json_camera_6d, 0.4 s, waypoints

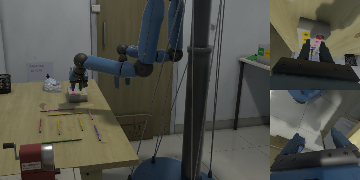R -79 -34 1996, -2 96 29, -60 22 -77, 94. L -324 -12 1759, -24 61 75, -94 5 -34, 30. Base. Camera 576, 1 -96 -28
{"right": {"position": [-0.079, -0.034, 1.996], "rotation": [0.801, 0.183, -0.569, -0.598, 0.220, -0.771], "gripper": 0.094}, "left": {"position": [-0.324, -0.012, 1.759], "rotation": [0.250, 0.788, -0.563, -0.938, 0.053, -0.342], "gripper": 0.030}, "base": [0.000, 0.000, 0.000]}

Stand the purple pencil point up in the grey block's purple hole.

{"right": {"position": [-0.079, -0.034, 1.996], "rotation": [0.801, 0.183, -0.569, -0.598, 0.220, -0.771], "gripper": 0.094}, "left": {"position": [-0.271, 0.048, 1.625], "rotation": [0.290, 0.460, -0.839, -0.949, 0.028, -0.313], "gripper": 0.030}, "base": [0.000, 0.000, 0.000]}
